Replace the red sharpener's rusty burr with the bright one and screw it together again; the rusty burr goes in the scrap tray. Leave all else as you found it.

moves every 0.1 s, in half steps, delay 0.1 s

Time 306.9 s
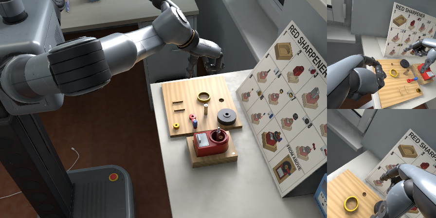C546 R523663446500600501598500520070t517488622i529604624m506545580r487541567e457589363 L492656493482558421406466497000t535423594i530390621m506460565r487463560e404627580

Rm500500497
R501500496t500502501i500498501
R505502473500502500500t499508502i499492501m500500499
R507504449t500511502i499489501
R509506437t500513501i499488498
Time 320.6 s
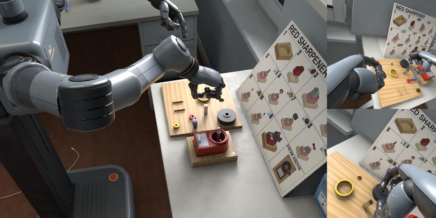C546 R523682433500600500600500507010t517528608i526565609m506544575r487541566e459604355 L492656492482558420406466496000t535423594i529390621m506460565r487463560e403626580

R497514499e501506497
hold
hold
hold
hold
R503512501
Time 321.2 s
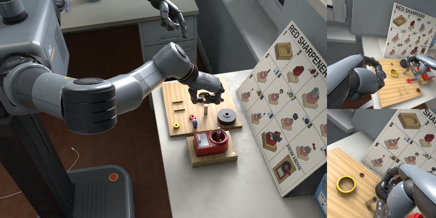C546 R523684433500600500600500507010t517528608i526565609m506544575r487541566e459605355 L492656492482558420406466496000t535423594i529390621m506460565r487463560e403626580

R501524502
R500524500
R502516499
R500514500
R497514499
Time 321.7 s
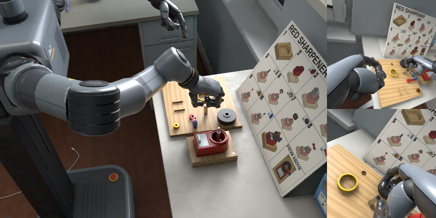C546 R524689433500600500600500507010t517528608i526565609m506544575r487541566e461608356 L492656492482558420406466496000t535423594i529390621m506460565r487463560e403626580

hold
R500502500
hold
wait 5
R499498498
hold
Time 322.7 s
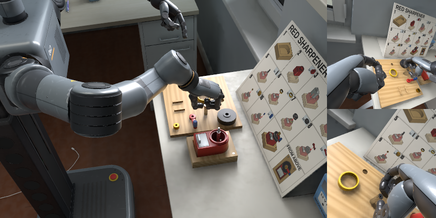C546 R523690433500600500600500507010t517528608i526565609m506544575r487541566e461608355 L492656492482558420406466496000t535423594i529390621m506460565r487463560e403626580

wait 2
Rt500504500i500495500
hold
Ri500495500
Rt500502500i500495500
Ri500495500
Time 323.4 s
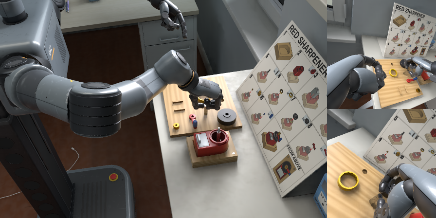C546 R523690433500600500600500507004t518532608i525559609m506544575r487541566e461608355 L492656492482558420406466496000t535423594i529390621m506460565r487463560e403626580

Rt500503500i500495500
Rt500501500i500499500
Rt501503498i500497498m500500499r500500499
R500496500m500500497r500500498
R500488500t500504498i499495498r500500497
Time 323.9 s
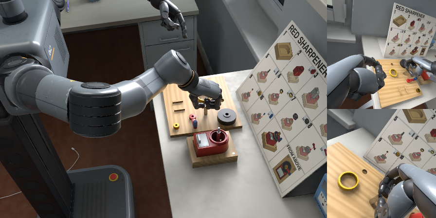C546 R523690433500600500600500507000t518533608i525556609m506544574r487541566e461608355 L491656492482558420406466496000t535423594i529390621m506460565r487463560e403626580

R500478500t500505498m500500497
R500470500i500495497m500500497r500500498
R500456500t501507497i499494496r500500498e488476496
R500434500e481466494
R499418498t502508497i500492496m500500498r500501498e476464492 Le498492501
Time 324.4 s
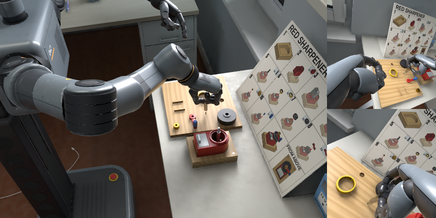C546 R523682433500600500600500507000t517533608i525555609m506544570r487541562e458603354 L492656492482558420406466496000t535423594i529390621m506460565r487463560e403626580

R500412494500498500500e473466489
R506424468500496500500t502509496i499491495m500500498r500501498e463476475
R513450429500494500500e448492455
R520474397500492500500t502511495i499490494m500501498r500500498e435506445
R523490381500492500500
